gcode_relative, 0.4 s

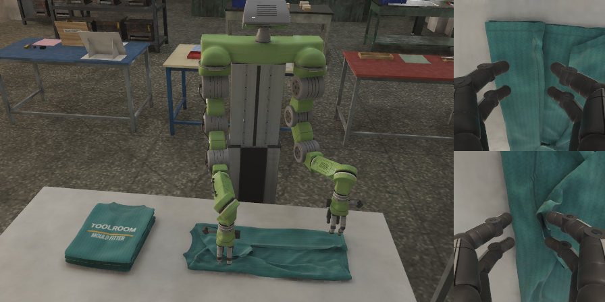R 550 -148 60, -1 0 -100, -99 12 1, 41, tips 18 -28 147, 18 28 146, -18 28 146, -18 -29 146. L 439 297 114, 0 -1 -100, 99 -12 0, 50, tips 18 33 146, 18 -33 147, -18 -33 146, -18 33 146. Base. Camera 1594 -169 1160, -86 2 -51, 1 100 1

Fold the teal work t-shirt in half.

T1 G91 G1 X-0.1 Y10.8 Z27.2 A0.0 B0.0 C0.0 S40.3
T2 G91 G1 X0.0 Y0.0 Z0.0 A0.0 B0.0 C0.0 S49.7
